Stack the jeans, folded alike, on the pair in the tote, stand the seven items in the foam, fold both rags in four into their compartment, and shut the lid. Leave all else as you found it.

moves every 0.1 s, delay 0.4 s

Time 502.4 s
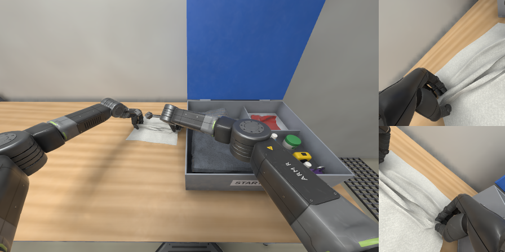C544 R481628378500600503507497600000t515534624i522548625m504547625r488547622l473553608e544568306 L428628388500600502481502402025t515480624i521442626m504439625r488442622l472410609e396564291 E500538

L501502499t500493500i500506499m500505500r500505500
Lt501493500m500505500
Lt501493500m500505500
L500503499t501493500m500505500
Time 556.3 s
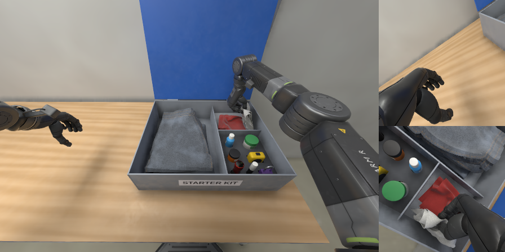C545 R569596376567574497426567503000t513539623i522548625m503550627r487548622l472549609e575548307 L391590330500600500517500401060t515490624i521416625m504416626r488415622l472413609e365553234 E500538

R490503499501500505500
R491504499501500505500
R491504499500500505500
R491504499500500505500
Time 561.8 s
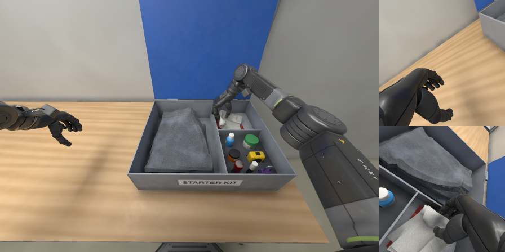C545 R545604376523597499403523505022t515528624i521566625m504563624r487567622l473569609e579557306 L391589330500600500517500401060t515490624i521416625m504416626r488415622l472413609e365553234 E500538

R497489498m500498499
R501488498500500502500m500496499
R502487498500500502500m500496499
R503487498500500502500
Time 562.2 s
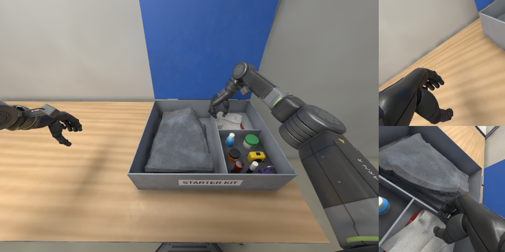C545 R541601376519598499402520504025t515528624i521566625m504569626r487567622l473569609e579556306 L391589330500600500517500401060t515490624i521416625m504416626r488415622l472413609e365553234 E500538

R503488498500500502500
R503489498
R503491498500500501500
R503493498
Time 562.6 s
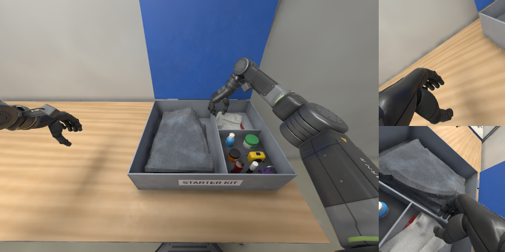C545 R540597375516599499401516504024t515528624i521566625m504568626r487567622l473569609e579555306 L391589330500600500517500401060t515490624i521416625m504416626r488415622l472413609e365553234 E500538

hold
hold
hold
R502499499500502501500t500497500i500503500m500502500r500503500l500503500
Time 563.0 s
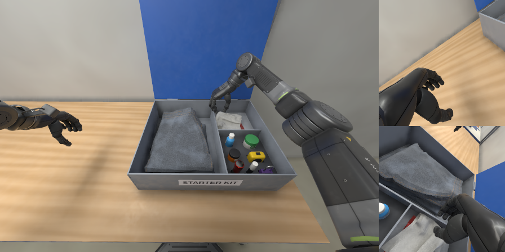C545 R540593375514599499401514504024t515528624i521566625m504567626r487567622l473569609e579553306 L391589330500600500517500401060t515490624i521416625m504416626r488415622l472413609e365553234 E500538

R503499499501505501500t500491500i500508500m500508500r500508500l500508500
R506499499501509501500t500489500i500510500m500510500r500511500l500511500
R508499498501511502500i500508500
R509499498501514503500e522503492
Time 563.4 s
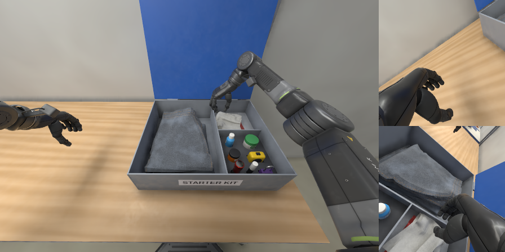C545 R541592375514599499401514504024t515528624i521566625m504567626r487567622l473569609e580553306 L391589330500600500517500401060t515490624i521416625m504416626r488415622l472413609e365553234 E500538

R509500498501515503500e523502491
R509499498502516502500
R509500498502516502500
R509499499502516503500
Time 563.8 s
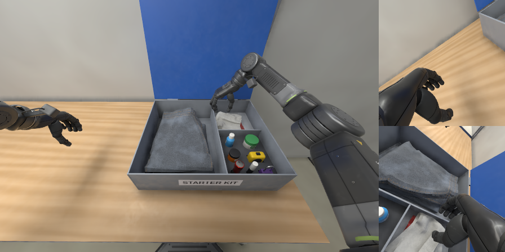C545 R542592375512599499402513515043t515518625i521576625m504576626r487577622l473579610e585555304 L391589330500600500517500401060t515490624i521416625m504416626r488415622l472413609e365553234 E500538

R509500499501517503500
R508500499501516503500
R508500498501516503500
R509500498502516503500
